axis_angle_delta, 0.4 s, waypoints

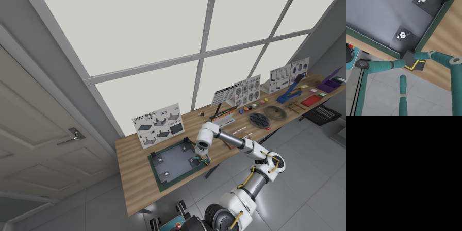R 368 -347 138, 1 -6 -100, 0 -100 6, 31, tips 0 -3 196, 27 13 198, -30 14 198. Base. Camera 162 -44 967, 59 -29 -75, -44 -90 0

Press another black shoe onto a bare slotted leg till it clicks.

position: -3.3 -6.7 0.9; rotation: -0.29 -0.41 0.86 16.0; gripper: 7.7; thumb: 0.0 -3.5 0.4; index: 1.4 1.0 0.1; middle: -1.3 1.0 0.1
base: 0.0 0.0 0.0
